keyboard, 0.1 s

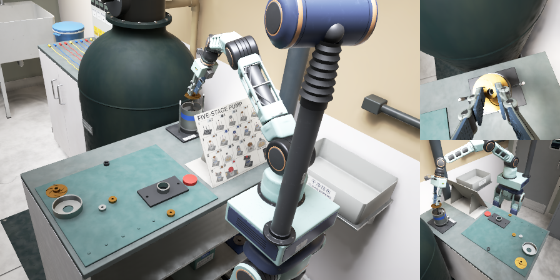R -12 750 1557, -27 91 31, 76 1 65, 23. Base. Camera 974, 5 55 84, 100 -8 0

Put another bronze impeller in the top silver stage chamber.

> f5 x10
